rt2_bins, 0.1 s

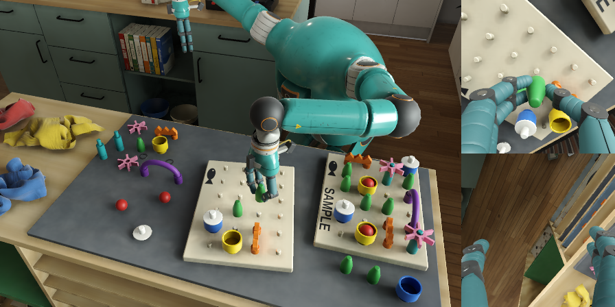R 364 -377 1057, 0 1 -100, 32 95 1, 126, tips 0 -75 146, 12 74 147, -12 74 147. L 559 337 975, -1 -3 -100, 13 99 -3, 15, tips 0 16 145, 12 -16 146, -12 -17 146. Base. Camera 985 840 1661, -42 -63 -65, -82 57 -2

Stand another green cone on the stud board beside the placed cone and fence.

0 128 128 128 128 128 128 0 128 128 128 128 128 128 128 128 128 129 127 126 128 128 128 254 128 128 128 128 128 128 128 128 128 128 128 128
